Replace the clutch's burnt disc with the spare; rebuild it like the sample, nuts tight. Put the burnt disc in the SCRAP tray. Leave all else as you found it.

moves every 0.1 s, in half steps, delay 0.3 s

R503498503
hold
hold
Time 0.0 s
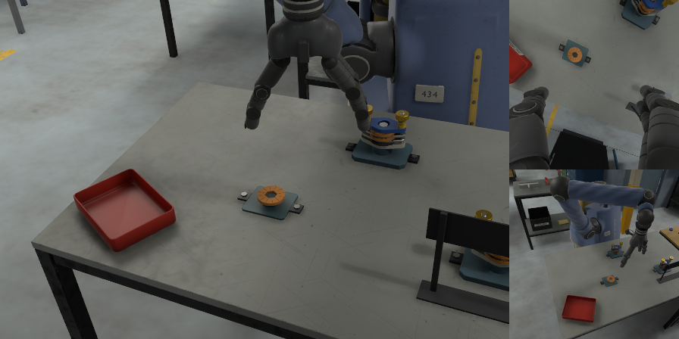C537 R511632461500600500600500491152t500408677i515590678m485590678e472554565

R503496501
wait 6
B497502503
B488508511
B475516523
B464522533
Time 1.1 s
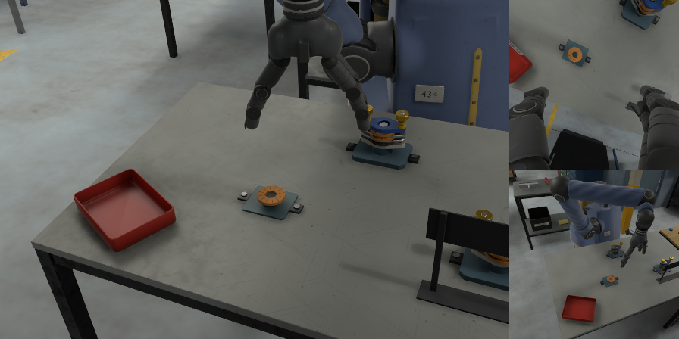C537 R511632460500600500600500491152t500408677i515590678m485590678e472554565

B454527541
B449530545
B447532547
B449531546
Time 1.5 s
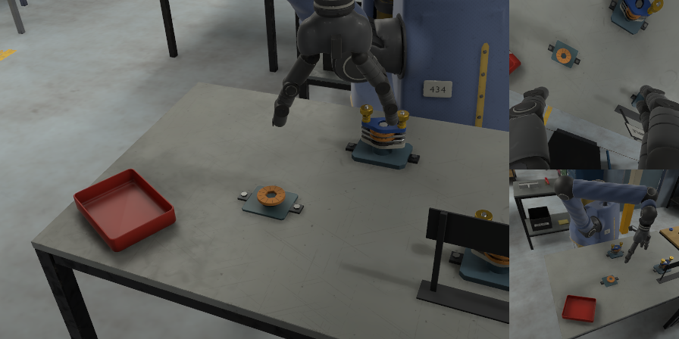C537 R526632464500600500600500497152t500408677i515590678m485590678e481554567

B454527541
B463522534
B474517524
B486510513
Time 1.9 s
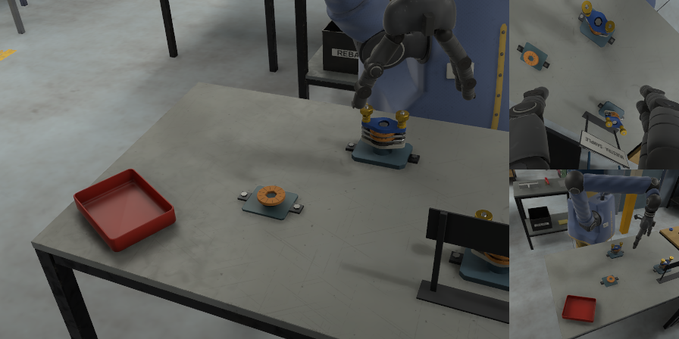C537 R564632477500600500599500512152t500408677i515590678m485590678e506554572

hold
hold
hold
hold
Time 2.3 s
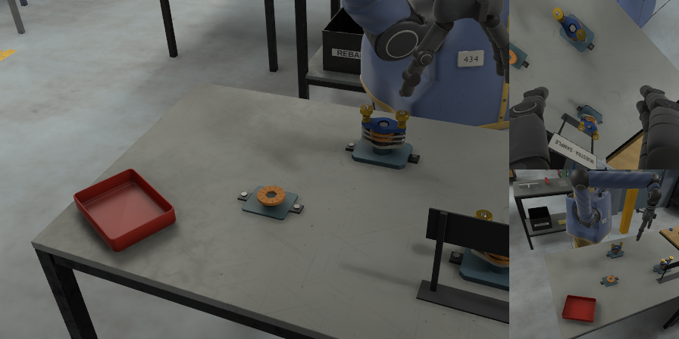C537 R578632484499600500598501518152t500408677i515590678m485590678e513554574

hold
hold
hold
hold
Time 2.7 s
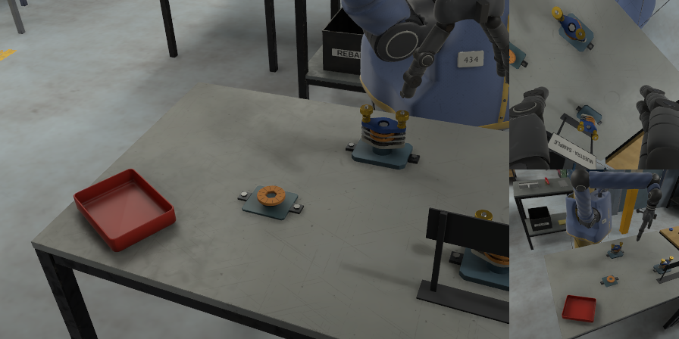C537 R578632483500600500598500518152t500408677i515590678m485590678e513554574

hold
R500498506t500501500i500499500m500499500
R488498529500502500500t500509500i500491500m500491500e482500524
R475500555500506500500t500512500i500488500m500488500e474494560
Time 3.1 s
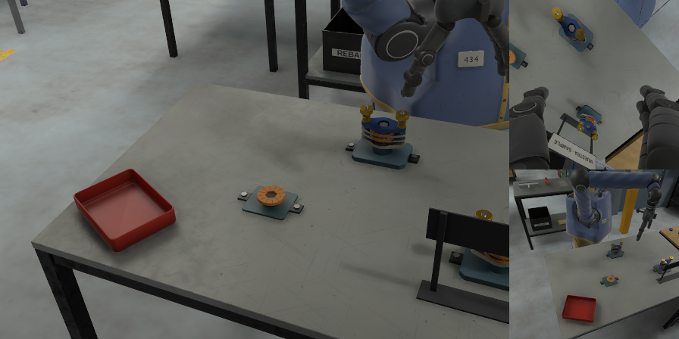C537 R578632483500600500598500518152t500408677i515590678m485590678e513554574

R461504580500506500500t500511499i500489499m500489499e465490591
R455512593500506500500t500508499i500490499m500490499e451500595
R454528596500508500500t500506500i500489500m500489500e445510595
R456546589500508500500t500506500i500488500m500488500e437526579
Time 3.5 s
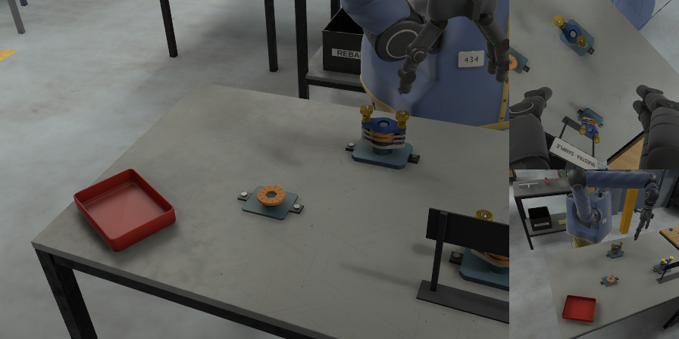C537 R575632489500600500599500516142t500417677i515581679m485581679e510553581

R468560565502506499500t500506500i500495500m500495500e436536540
R483564539502506499500t500507500i500495500m500495500e444540505
R494544517t500503500i500499500m500499500e465528492
R501514508t500503501i500493500m500493500
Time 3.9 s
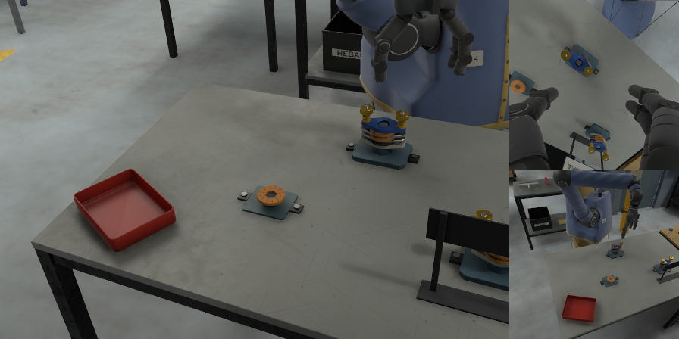C537 R565638508500600499599500510119t500426677i515568678m485568678e499555600

R503496503t500500499i500499500m500499500
Rt500504500i500497500m500497500
Ri500502500m500502500
hold
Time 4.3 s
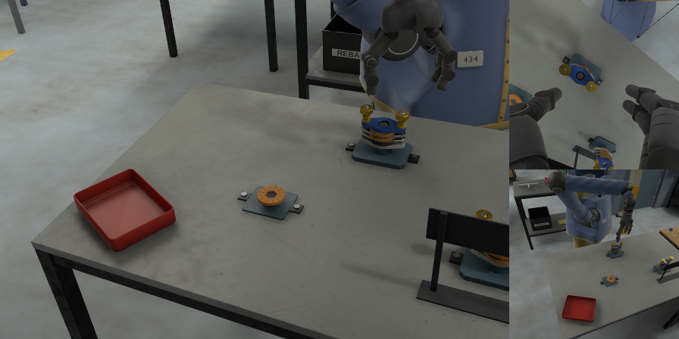C537 R562648513500600500600500508107t500432677i515562678m485562678e491560601

R501496504t500501500
hold
hold
hold
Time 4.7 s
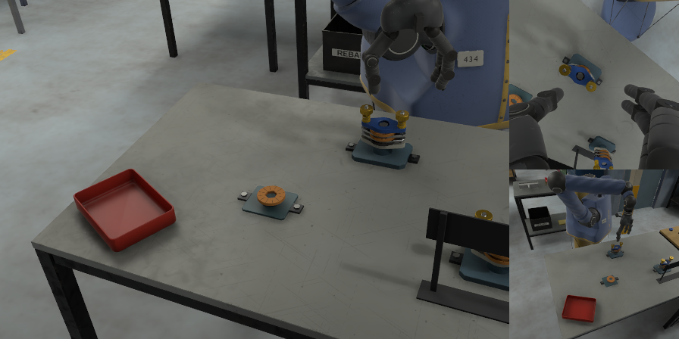C537 R562648513500600500600500508105t500435677i515562678m485562678e491560601

R497508499t500504500i500497500m500497500
R492518497t500512500i500488500m500488500
R490524497i500488500m500488500
R493524498t500508500i500488500m500488500
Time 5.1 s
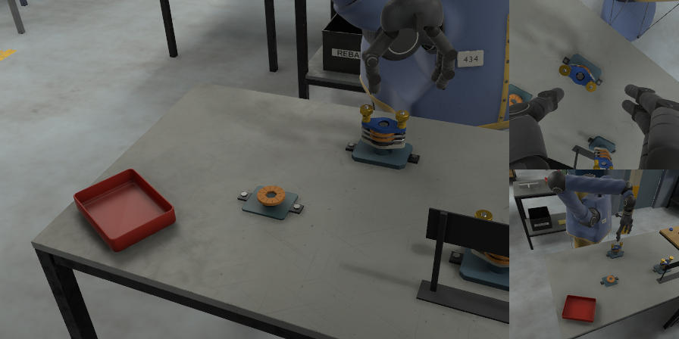C537 R562648513500600500600500508103t500436677i515562678m485562678e491561601

R497526499t500504500i500488493m500488493
R500524500t500504500i500488489m500488489
R503514501t500508494i500487484m500487484
Rt500511488i500489489m500489489
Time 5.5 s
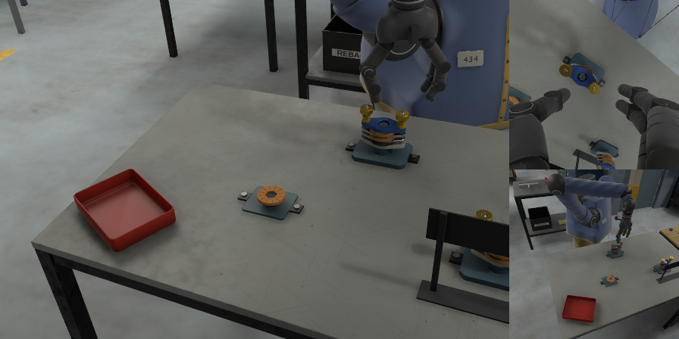C537 R560654512500600500600500508076t500448677i515546676m485546676e488563599

Rt500512484i500490493m500490493
Rt500512488i500497498m500497498
R501498504t500508493i500495499m500495499
Rt500506498i500497500m500497500
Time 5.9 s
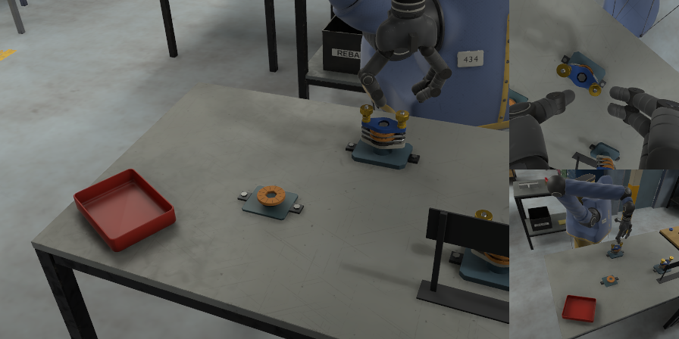C537 R560656511500600500600500508048t500461665i515531661m485531661e487564598

Rt500505500
Rt500498502i500497499m500497499
R501502502t500502500i500499500m500499500
R500518500
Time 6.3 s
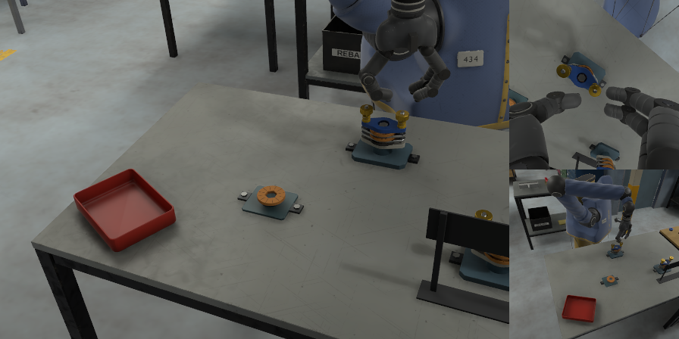C537 R560656512500600500600500508035t500469659i515527660m485527660e487564598

R500534500i500501500m500501500
R500542500
R503542501
R503536503
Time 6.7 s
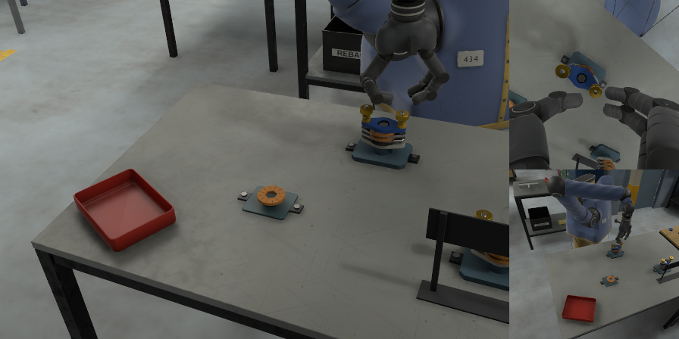C537 R560660511500600500600500508031t500472659i515526660m485526660e486566596

R503526503
R501512504
hold
hold
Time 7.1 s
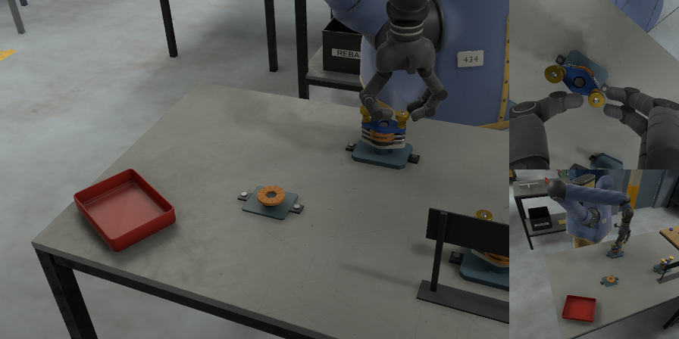C537 R560669511500600500600500508032t500472659i515526660m485526660e484569593

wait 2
Rt500506500i500494500m500494500
Rt500505499i500495500m500495500
Rt500505498i500496499m500496499
Rt500502500i500496500m500496500
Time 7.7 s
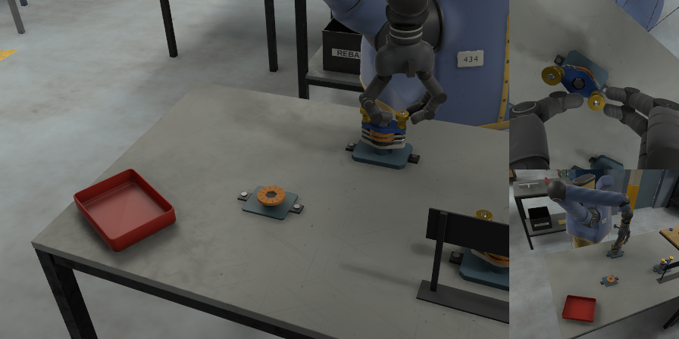C537 R560669511500600500600500508032t500472659i515526660m485526660e483569593

Rt500502501i500496501m500496501
Rt500502501i500496501m500499501
Rt500504500i500495500m500501500
Rt500504500i500501500
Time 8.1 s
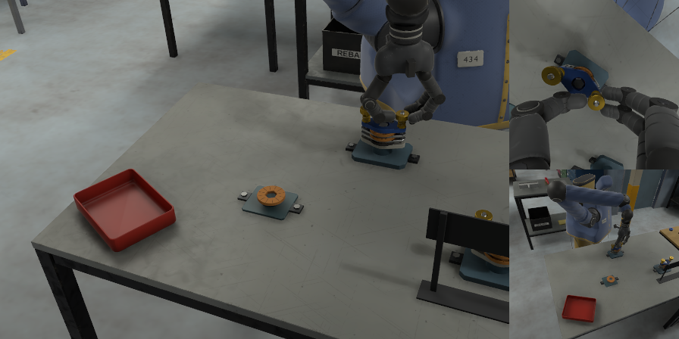C537 R560669511500600500600500508020t500478658i515520660m485521660e483569593

Rt500505497i500495497m500494497
Rt500509494i500490495m500488495
R503498501500488500500t500510493i500488494m500488495
R503498501498454501500t500511494m500488495
R502496499498422501500i500489495
R502496499500408500500t500513493i500488495m500489495
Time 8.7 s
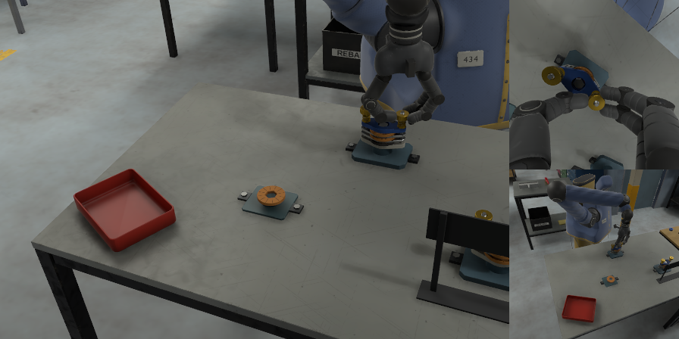C537 R560669511500600500600500509014t500481658i515517660m485518659e483569593

R503496501500404500500t500514492i500487494m500489495
R501496504498404501500t500513492i500485493m500492496e501498504
R501496504498402501500t500512493i500485493m500493497
R501496504500404500500t500511494i500486494m500494497
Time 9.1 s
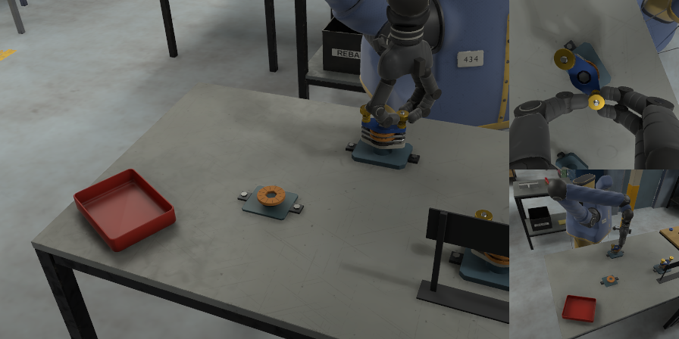C537 R560669510500600501580500559012t500482658i515519660m485515659e486567593

R501496504499404498500i500487494
R501498504497404499500t500510494i500488494m500495497
R501498504497416499500
R501498502500450500500t500509495i500488495
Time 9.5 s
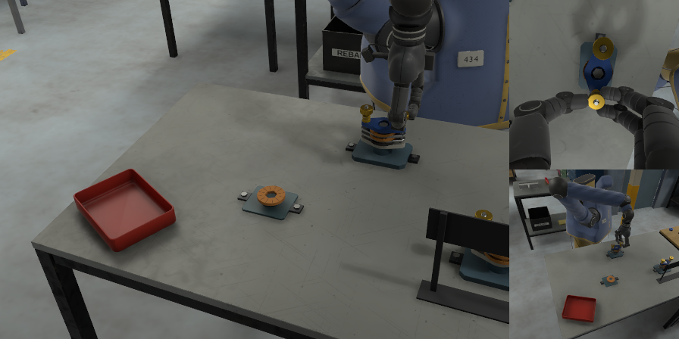C537 R561669510500600501523499597013t500481658i515518660m485515659e488565594

Ri500489495
Rm500495498
R499498503
Rt500506497i500492497m500497499
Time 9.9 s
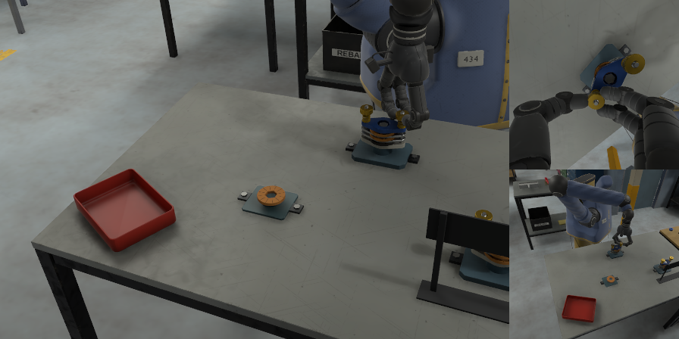C537 R561669510500600500475499597013t500481658i515518660m485515659e489563595

R499496503t500502499i500498499m500499499e483518494
Rt500499500i500501500m500501500e478522489
R498494501t500498500i500502500m500502500
R499488503500504500500t500497500i500503500m500504500
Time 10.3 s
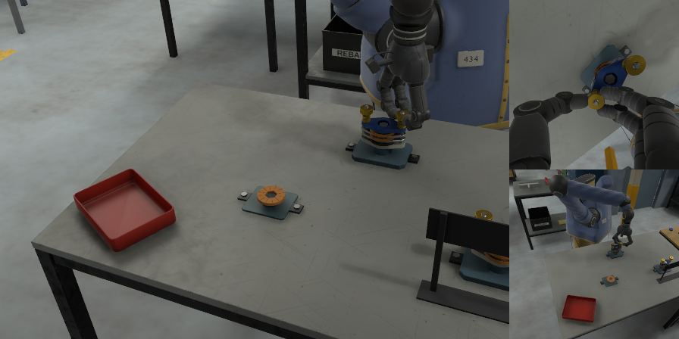C537 R561669511500600500475500597014t500481658i515518660m485515660e489563596

R497470503500520500500t500495500i500505499m500507499
R491456506500540500500t500494500i500506500m500509500
R481460512500566500500m500507500
R469474519500586500500i500502500m500503500
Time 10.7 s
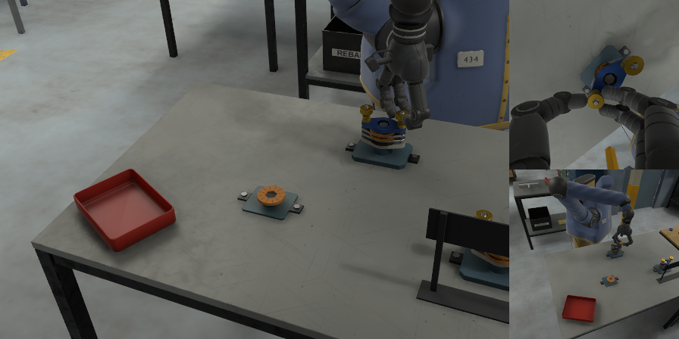C537 R560667511500600500481500598022t500477658i515522660m485520660e487565596

R459486523500598500500
R458494523501602502500
R459500523503604501500e487504537
R461504522503602501500e500492549
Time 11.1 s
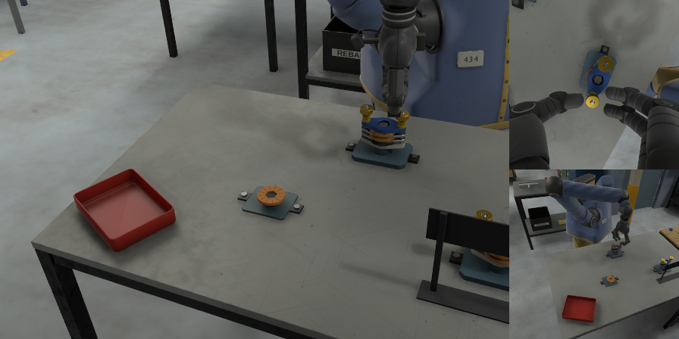C537 R554661514501600500538500592031t500472658i515526660m485526660e483567602

R465512520501596502500e488506535
R472526516501584502500
R484538509501556502500
R498536505500526500500
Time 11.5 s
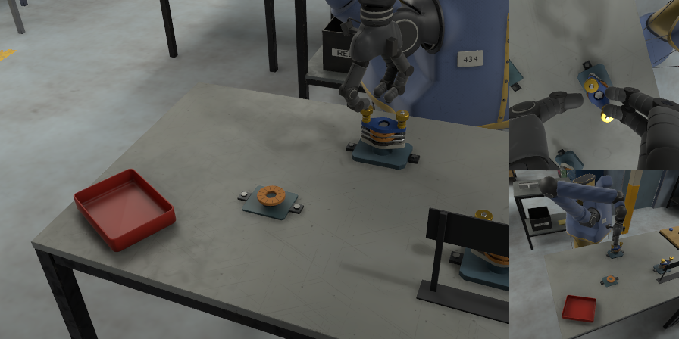C537 R545662518500600500591500542031t500472658i515526660m485526660e481568610

R503520503
hold
hold
hold
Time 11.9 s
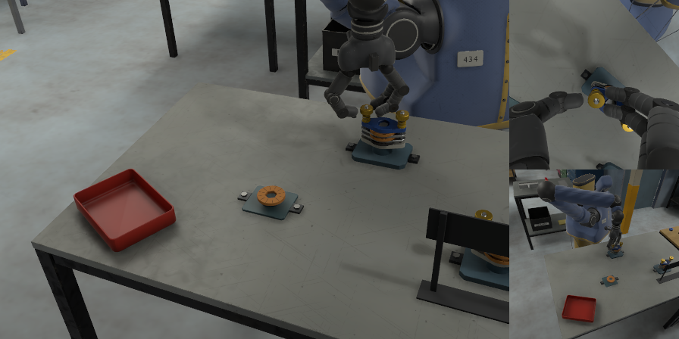C537 R543669519501600500599500516031t500472658i515526660m485526660e477572609

Rt500507500i500494500m500495500
Ri500489500m500489500
Ri500494500
Rt500503500i500495500m500495500
Rt500498500i500499499m500499500
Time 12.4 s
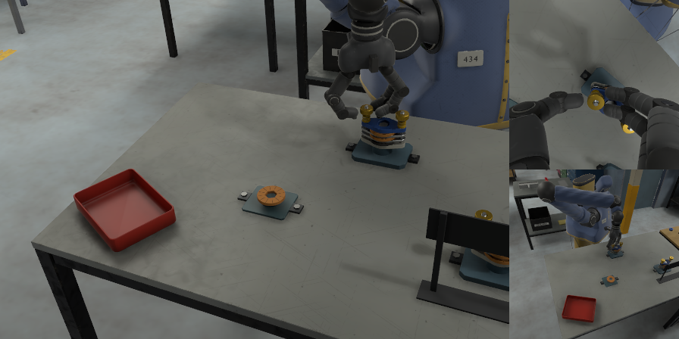C537 R543669519500600500599500517025t500476659i515523660m485524660e476573608

Rt500504496i500493496m500495497
Rt500511493i500488494m500490494
Rt500515491i500485492m500486492
R501496502500490500500t500513493m500488494
R501494502500456500500t500514493i500485493m500487494
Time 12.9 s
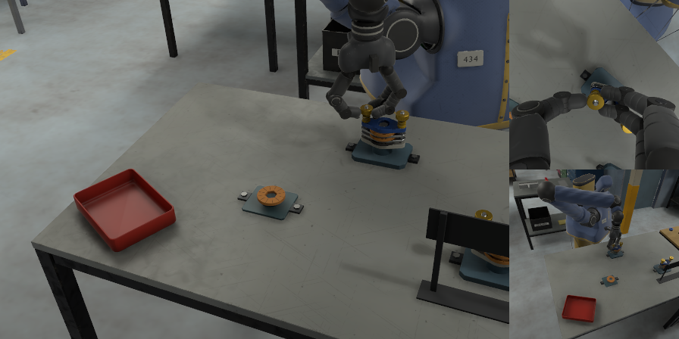C537 R543669519500600500599500517017t500478658i515519660m485517660e476573608

R502494499498422501500
R502494499498408501500m500488495
R503496501498404501500t500512493i500485493m500490495
R503496501500406500500t500511494m500490495
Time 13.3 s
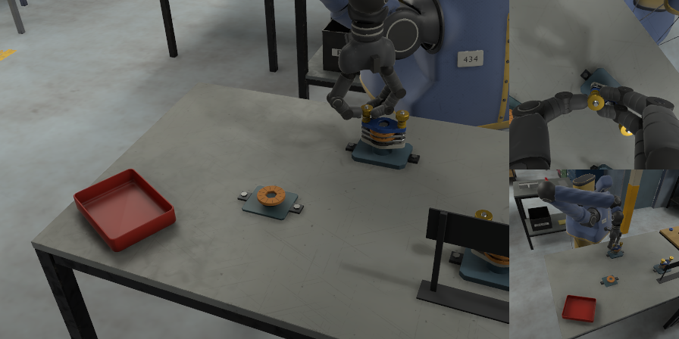C537 R543669519500600500593500536013t500481657i515518660m485514659e477572608

R502496499500404500500t500510495i500487494m500491496
R502496499498406501500
R503496501497416499500t500509495m500492496
R500496500499450498500t500509496i500488495
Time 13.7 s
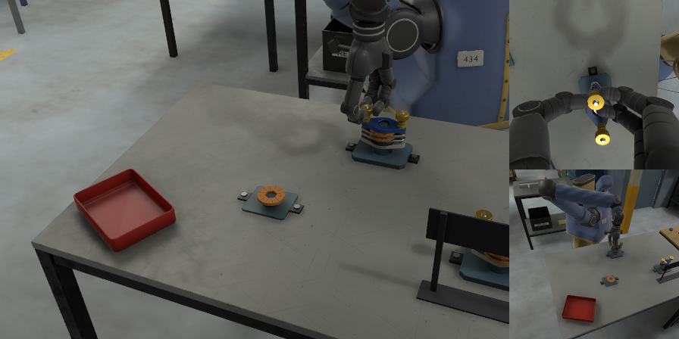C537 R544669518500600500557500582013t500481657i515518660m485514659e479570609

hold
Rt500508496m500492496
R500498500
Rt500505498i500492497m500495498
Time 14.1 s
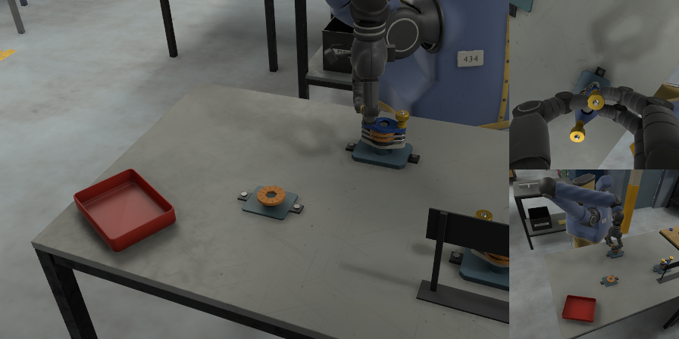C537 R544669518500600500505500600013t500481657i515518660m485515660e480568610

R499496498t500501499i500498499m500499499
R490496496t500499500i500501500m500501500
R463498493t500498500i500502500m500502500
R448498499t500496500i500503500m500501499
R472500517t500495500i500505500m500499498
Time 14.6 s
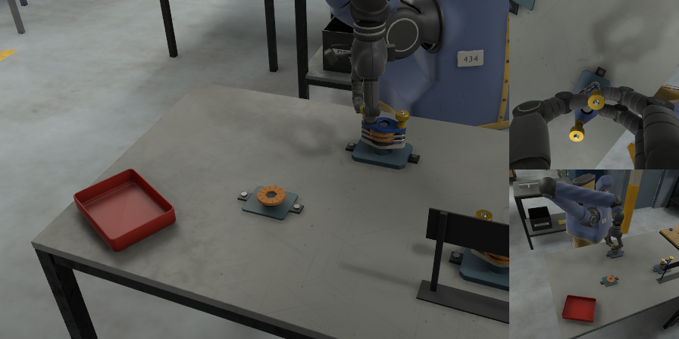C537 R543669518500600500505500600016t500480658i515519661m485518661e480569610

R520500529
R565494522t500498501
R581492502
R565496480
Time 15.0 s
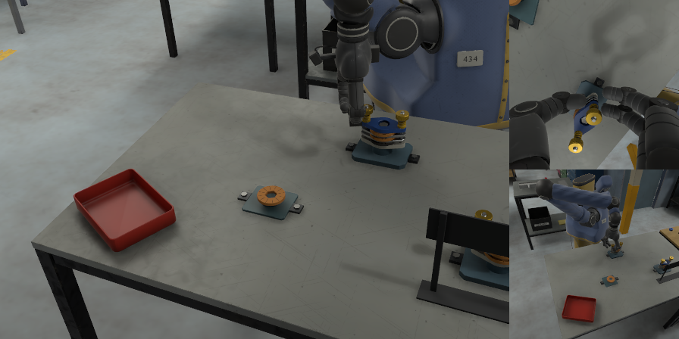C537 R537670520501600500505500600024t500476657i515523661m485522660e477571614

R527498470t500504499
R477498479t500501500
R440498496
R424498504i500495498
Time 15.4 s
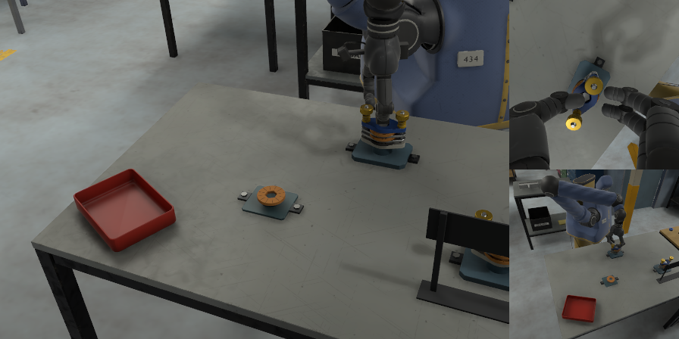C537 R551669517499600500505500600026t500475658i515524661m485523660e484566606

R436498508i500494498
R475498523i500498499
R521498532m500495499
R563496524m500499500
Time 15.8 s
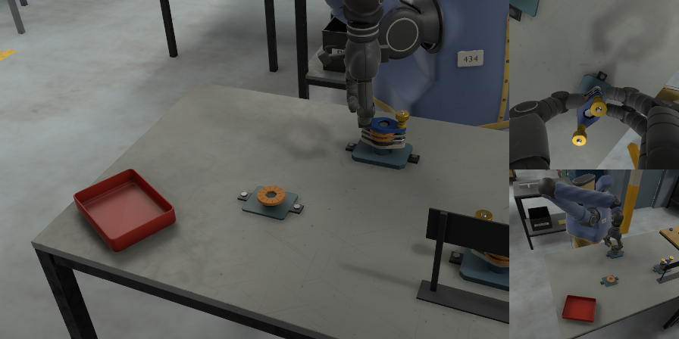C537 R539669518501600500505500600029t500475659i515525660m485528661e479569611

R579494503
R565498480
R529498469t500504498
R476498477t500501499
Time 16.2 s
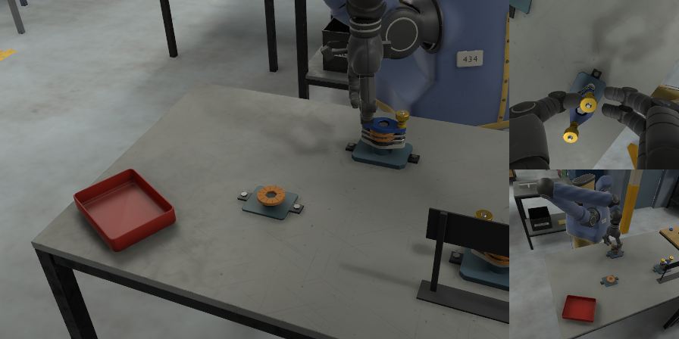C537 R545669521500600500505500600031t500470660i515523660m485523660e479569613

R439498494
R423498502
R436500508t500500501i500494499
R475498523i500498500m500495499
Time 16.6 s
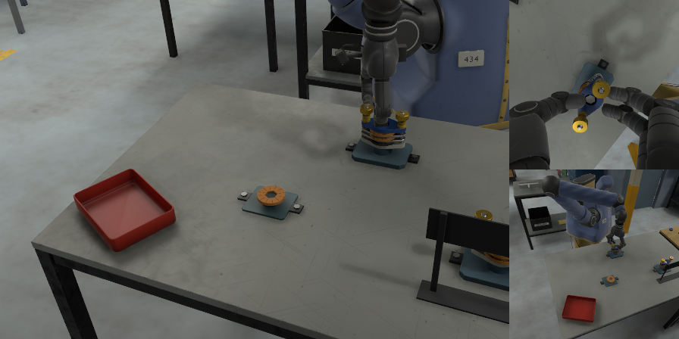C537 R547669517500600501505500600029t500475658i515529661m485523660e483566607

R522498534m500495498
R563494524i500501500m500498499
R579494503
R565498480t500505498
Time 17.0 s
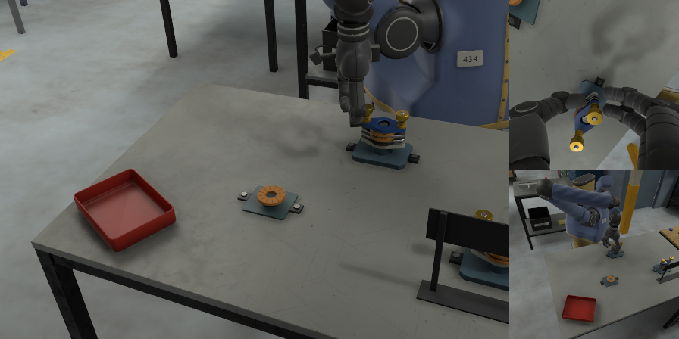C537 R539669521501600500505500600026t500475659i515523660m485524660e478571614

R527498470
R476498477
R440498496m500500501
R423498502i500495499
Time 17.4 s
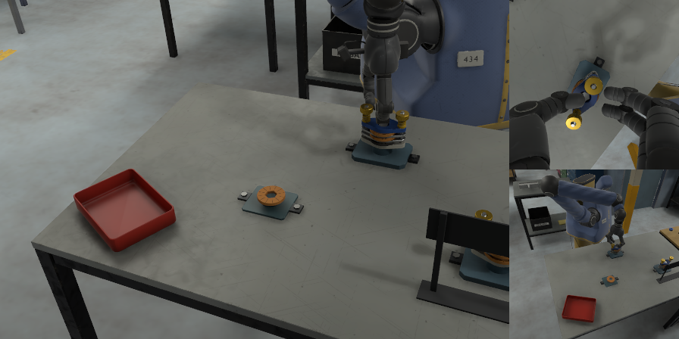C537 R551668518499600500505500600026t500475659i515524660m485523660e483566608

R436500508i500494499
R475498523i500498500
R522498534t500499500m500495498
R563494524m500499499
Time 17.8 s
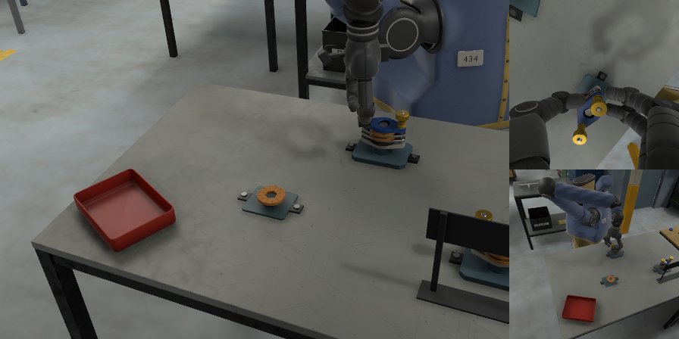C537 R537668518501600500505500600028t500475658i515524660m485527661e478570613

R579496503
R565498480t500505499
R529498469
R478498477
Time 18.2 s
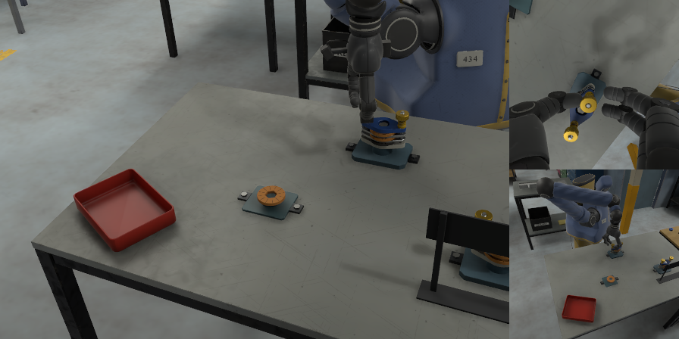C537 R547668521500600500505500600029t500471659i515523660m485523660e481568611

R439498494
R422498503
R436500508i500494498
R477498522i500498499
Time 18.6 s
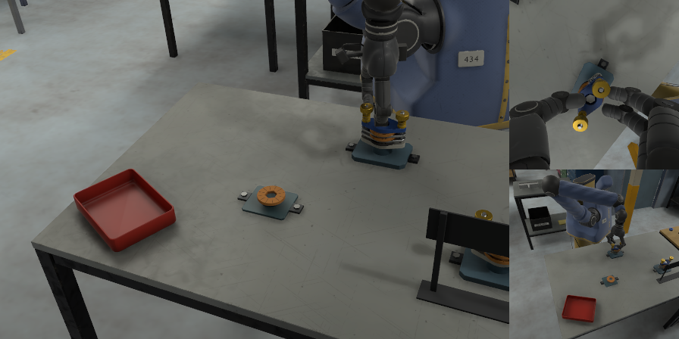C537 R545668517500600500505500600028t500475659i515528661m485524660e482567609

R522498534m500495499
R563494524i500501500m500498500
R579496503
R565498480
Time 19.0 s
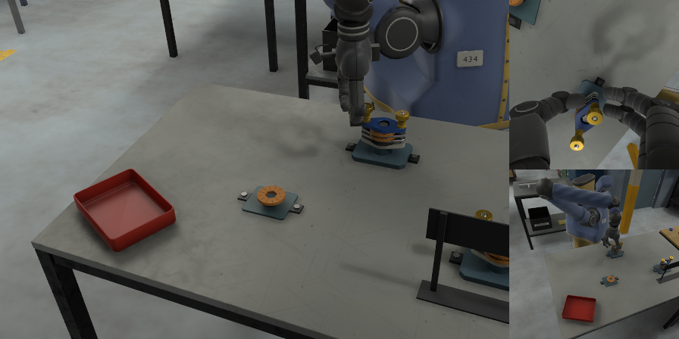C537 R538669520501600500505500600026t500475659i515523660m485525660e478570614

R529498469t500504498
R477498479t500501499
R440498496
R423498502i500495499m500501500
